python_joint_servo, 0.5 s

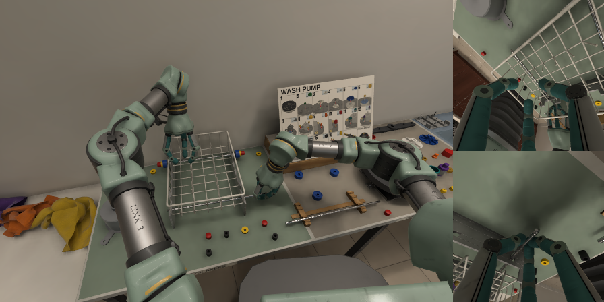R joints 85 15 -92 91 -115 88 41, 492 38 907, -3 24 -97, -99 -16 -1, 3, tips 0 -13 147, 4 5 145, -7 5 144. L joints 106 32 -103 57 -126 146 -33, 546 298 1072, -34 0 -94, 94 -1 -34, 40, tips 0 28 147, 24 -14 147, -24 -14 147. Torso joints 366. Base. Camera 42 176 1571, 72 -3 -69, -6 -100 -2
right.servo_j([1.488, 0.259, -1.610, 1.588, -2.013, 1.529, 0.712])
right.gripper.move(0.003)
right.move_thumb(0.000, -0.013, 0.147)
right.move_index(0.004, 0.005, 0.145)
right.move_middle(-0.007, 0.005, 0.144)
left.servo_j([1.847, 0.554, -1.794, 0.991, -2.204, 2.547, -0.576])
left.gripper.move(0.040)
left.move_thumb(0.000, 0.028, 0.147)
left.move_index(0.024, -0.014, 0.147)
left.move_middle(-0.024, -0.014, 0.147)
torso.move(0.366)
base.move(0.000, 0.000, 0.000)

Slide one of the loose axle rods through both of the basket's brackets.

right.servo_j([1.333, 0.349, -1.459, 1.620, -1.933, 1.341, 0.669])
right.gripper.move(0.000)
right.move_thumb(0.000, -0.003, 0.141)
right.move_index(-0.004, -0.003, 0.139)
right.move_middle(0.000, 0.000, 0.140)
left.servo_j([1.847, 0.555, -1.794, 0.992, -2.205, 2.547, -0.576])
left.gripper.move(0.041)
